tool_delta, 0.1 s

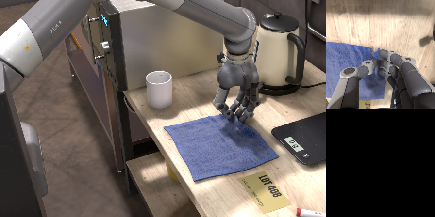R 174 795 1096, 2 100 1, 93 -2 35, 3, tips 0 -19 175, 30 5 178, 0 7 179, -30 5 178. Camera 1729, -3 58 82, 100 5 0

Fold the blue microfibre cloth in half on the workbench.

R501482481494500500497t500501500i500499500m500497499r500499500
